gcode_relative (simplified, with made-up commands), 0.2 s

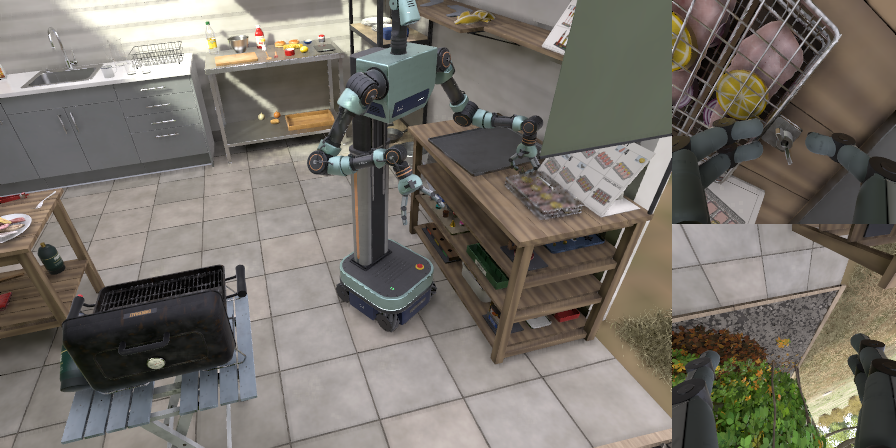R 429 -298 961, 57 0 -82, 46 83 32, 126, tips 0 -75 146, 12 74 147, -12 74 147. L 473 415 844, 0 0 -100, -100 -4 0, 37, tips 0 28 130, 12 -26 130, -12 -27 131. Base. Camera 1194 -1398 1870, -61 54 -58, 69 72 -6

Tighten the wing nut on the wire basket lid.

T2 G91 G1 X-0.1 Y0.3 Z0.0 A0.0 B0.1 C20.4 S37.0
